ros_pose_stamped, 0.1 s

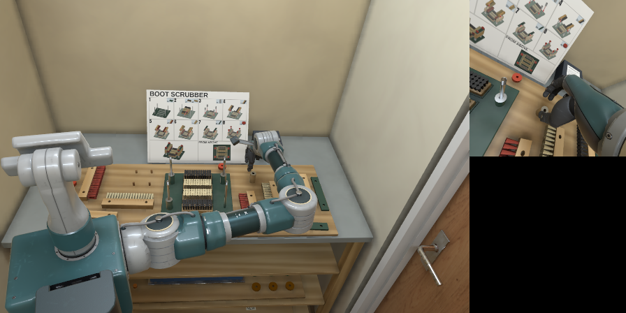R 471 -583 108, 4 9 -100, 93 -36 1, 32, tips 15 23 125, 24 70 125, 6 70 125, -10 40 66, -21 39 59. Base. Camera -437 -106 996, 70 -32 -64, -36 -93 7
pose: {position: {x: 0.4707, y: -0.5827, z: 0.1082}, orientation: {x: -0.823, y: -0.566, z: -0.043, w: 0.026}}
gripper: {position: 0.0320}
thumb: {thumb_x: 0.0147, thumb_y: 0.0234, thumb_z: 0.1247}
index: {index_x: 0.0236, index_y: 0.0703, index_z: 0.1252}
middle: {middle_x: 0.0065, middle_y: 0.0705, middle_z: 0.1249}
ring: {ring_x: -0.0098, ring_y: 0.0401, ring_z: 0.0662}
little: {little_x: -0.0213, little_y: 0.0390, little_z: 0.0593}
base: {forward: 0.0000, left: 0.0000, turn_left: 0.000}

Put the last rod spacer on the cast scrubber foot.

pose: {position: {x: 0.4679, y: -0.6033, z: 0.0860}, orientation: {x: -0.829, y: -0.559, z: -0.006, w: 0.003}}
gripper: {position: 0.0339}
thumb: {thumb_x: 0.0147, thumb_y: 0.0224, thumb_z: 0.1237}
index: {index_x: 0.0236, index_y: 0.0713, index_z: 0.1252}
middle: {middle_x: 0.0065, middle_y: 0.0715, middle_z: 0.1249}
ring: {ring_x: -0.0098, ring_y: 0.0398, ring_z: 0.0661}
little: {little_x: -0.0212, little_y: 0.0387, little_z: 0.0592}
